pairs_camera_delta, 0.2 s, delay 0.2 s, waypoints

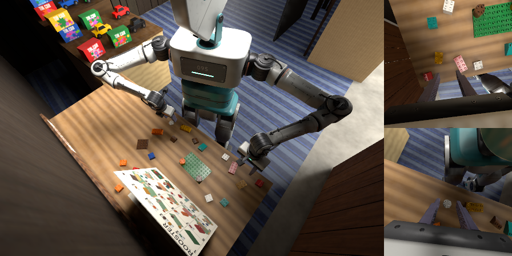R -128 -60 1097, 19 30 94, 87 39 -30, 52. L 262 194 879, 5 54 84, -68 -60 42, 52. Base. Camera 938, -4 -54 -84

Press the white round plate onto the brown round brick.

R: position x=+0 y=+5 z=+8 rotation rx=+0.0 ry=+0.0 rz=+0.1 | L: position x=+0 y=+0 z=+1 rotation rx=-0.1 ry=+0.0 rz=-0.1 | base forward=+0 left=+0 turn_left=+0.0
